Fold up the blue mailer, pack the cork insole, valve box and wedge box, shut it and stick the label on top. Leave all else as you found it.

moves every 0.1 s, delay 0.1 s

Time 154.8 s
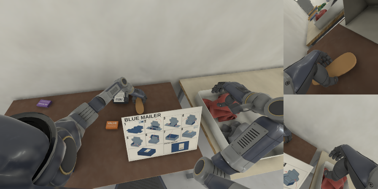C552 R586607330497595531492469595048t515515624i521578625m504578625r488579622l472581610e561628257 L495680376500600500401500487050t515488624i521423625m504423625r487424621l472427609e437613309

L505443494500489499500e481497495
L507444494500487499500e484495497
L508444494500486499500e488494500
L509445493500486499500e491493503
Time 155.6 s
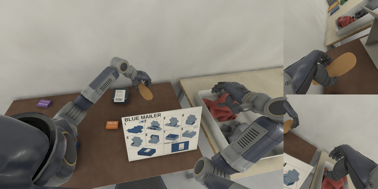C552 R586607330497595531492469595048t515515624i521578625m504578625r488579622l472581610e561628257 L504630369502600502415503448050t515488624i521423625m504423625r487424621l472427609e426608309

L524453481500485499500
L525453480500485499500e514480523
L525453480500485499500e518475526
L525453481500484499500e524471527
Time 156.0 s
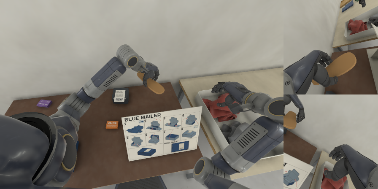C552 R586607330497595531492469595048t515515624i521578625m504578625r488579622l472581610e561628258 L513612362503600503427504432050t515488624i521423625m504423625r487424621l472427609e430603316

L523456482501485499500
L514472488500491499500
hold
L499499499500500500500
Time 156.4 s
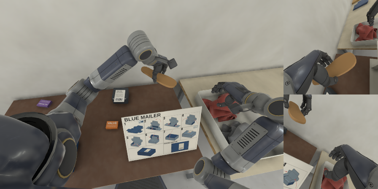C552 R586607330497595531492469595048t515515624i521578625m504578625r488579622l472581610e561628258 L521597357503600504439505421050t515488624i521423625m504423625r487424621l472427609e439592325

hold
L499500499
B497503503
B493509508
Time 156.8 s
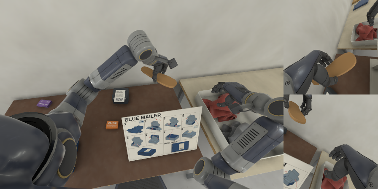C552 R586607330497595531492469595048t515515624i521578625m504578625r488579622l472581610e561628257 L521597357503600504439506421050t515488624i521423625m504423625r487424621l472427609e439592325

B487516514
B482522520
B477527525
B472532530
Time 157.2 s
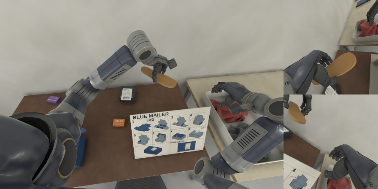C552 R585607329497595531492469595048t515515624i521578625m504578625r488579622l472581610e560628257 L520597356503600504439505421050t515488624i521423625m504423625r487424621l472427609e438592325

B468537534
B465541538
Lt499485499r501502500 B461545542
B458547545
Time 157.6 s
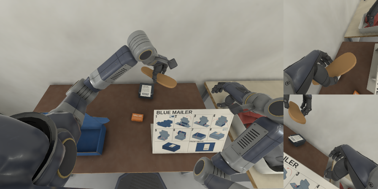C552 R585607329497595531492469595048t515515624i521578625m504578625r488579622l472581610e560628257 L521597356503600504439505421050t515488624i521423625m504423625r487424621l472427609e438592325

B456550547
B455551548
B454552549
B454552550
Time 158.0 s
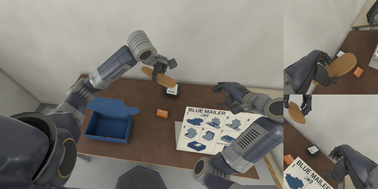C552 R586607329497595531492469595048t515515624i521578625m504578625r488579622l472581610e565628257 L521597356503600504439506421050t514488625i521423625m504423625r488424621l472427609e445592327

B454552549
B455550547
B457548545
B460545543
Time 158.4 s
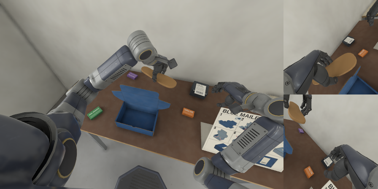C552 R586607330498595531492469595048t515515624i521578625m504578625r488579622l472581610e562628257 L521597357504600504439506421050t514488625i521423625m504423625r488424621l472427609e440592325

B464542540
Lt501484498i499509499m501504500r500502500 B467538536
B471534532
B476529527
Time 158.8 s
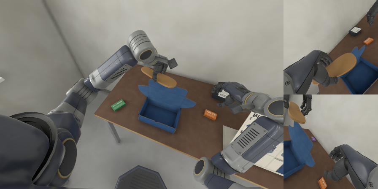C552 R586607330498595531492469595048t515515624i521578625m504578625r488579622l472581610e562628257 L521597357504600504439506421050t515488624i521423625m505423626r488424622l472427609e440592325

B481523522
B485517516
B490512510
B496506504
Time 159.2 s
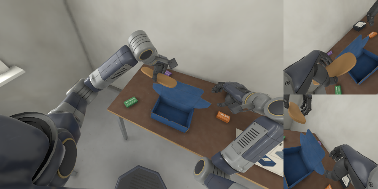C552 R586606330498595531492469595048t515515624i521578625m504578625r488579622l472581610e562628258 L521597357504600504439506421050t515488624i521423625m505423626r488424622l472427609e441592326

hold
hold
R501501499 L501501499
R499505497e500507500 L499505497e500507500
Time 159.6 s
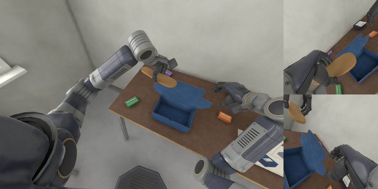C552 R586607330497595531493469595048t515515624i521578625m504578625r488579622l472581610e560628257 L521598357503600504439505421050t515488624i521423625m505423626r488424622l472427609e439592325

R498513497e500515501 L498513497e500515500
R498521498e499521499 L498521498e500522499
R499526500e498523496 L500526500e499524498
R500524500e499522498 L501524500e500523499
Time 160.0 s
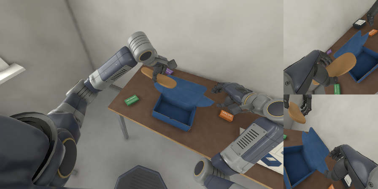C552 R586608330497595531492469595048t515515624i521578625m504578625r488579622l472581610e561628256 L521599357503600504439506421050t515488624i521423625m505423626r488424622l472427609e439593325

R501521499e500521500 L500520499e500521500
R500518499e501520502 L500518498e500520500
R500515498e502519504 L499515498e501518502
R499509499e502514506 L499509499t502485498m500504499e502512503
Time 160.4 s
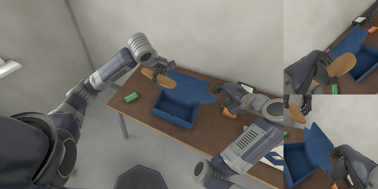C552 R586608330497595531492469595048t515515624i521578625m504578625r488579622l472581610e561628257 L521598357503600504439506421050t515488624i521423625m505423626r488424622l472427609e439593325

hold
R500499499
hold
hold
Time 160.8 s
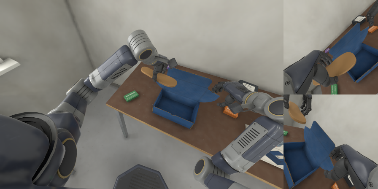C552 R586606330497595531492469595048t515515624i521578625m504578625r488579622l472581610e561628258 L521597357503600504439506421050t516488624i521423625m505423626r488424622l472427609e439592325

hold
L514518495500498500500
L528537490500496500500
L534544488500495500500t499485498
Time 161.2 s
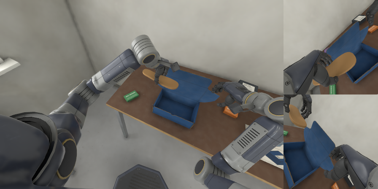C552 R586607330497595531492469595048t515515624i521578625m504578625r488579622l472581610e561628258 L527605355503600504442505419050t516488624i521423625m504423626r488424622l472427609e443596324

L533543489500494500500e520516493
L532543490500495500500e520513493
L531543492500495500500e521513492
L531544495501496500500e522513491
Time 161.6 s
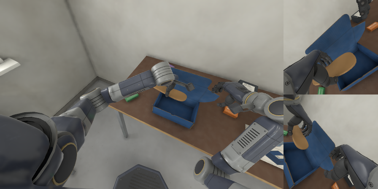C552 R586607330497595531492469595048t515515624i521578625m504578625r488579622l472581610e561628258 L539622351502600504447505415050t516488624i521423625m504423626r488424622l472427609e450601322

R499500499 L531545498501496499500e523511491
L531545499500496499500e524508492
L528541498500497500500
L517525498
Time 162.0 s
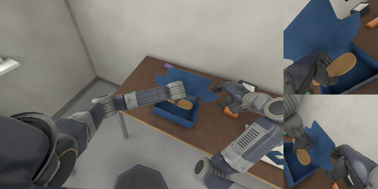C552 R586607330497595531492469595048t515515624i521578625m504578625r488579622l472581610e561628257 L553642351502600504453505412050t515488624i521423625m504423626r488424622l472427609e460606318

L505507499500499499500
hold
hold
hold
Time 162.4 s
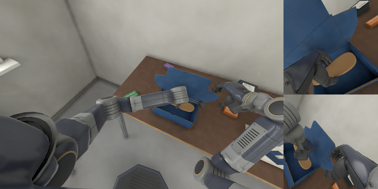C552 R586607330497595531492469595048t515515624i521578625m504578625r488579622l472581610e561628258 L556646350502600504454505412050t515488624i521423625m504423626r488424622l472427609e464607316

hold
L499499500
L498499500
hold
hold
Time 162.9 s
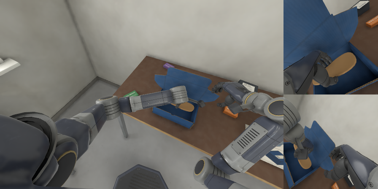C552 R586607330497595531492469595048t515515624i521578625m504578625r488579622l472581610e561628258 L556646351503600504454505411050t515488624i521423625m504423626r488424622l472427609e464607316

hold
L501520502499500501500
L502541504497500502500
L501547503497500502500
L500542501e504506493
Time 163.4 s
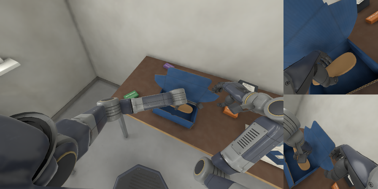C552 R586607330497595531492469595048t515515624i521578625m504578625r488579622l472581610e561628258 L556658352500600501454501411050t515488624i521423625m504423626r488424622l472427609e466609314

L499533499499500500500
L499523499
L499512499
hold
